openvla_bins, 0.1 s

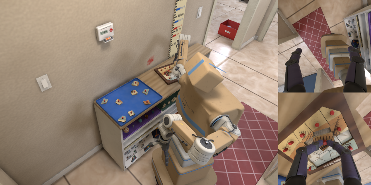R 388 -274 2019, -1 71 70, 99 12 -11, 6, tips 0 -11 145, 0 12 146. L 136 361 1209, -2 71 70, -31 -67 67, 126, tips 0 75 146, 0 -74 147. Base. Camera 1286, 1 -71 -70

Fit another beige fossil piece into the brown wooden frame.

128 131 131 128 128 128 0 128 128 128 128 128 128 128 128 128 128 128 128 255 128 128 128 128 128 128 128 128 128
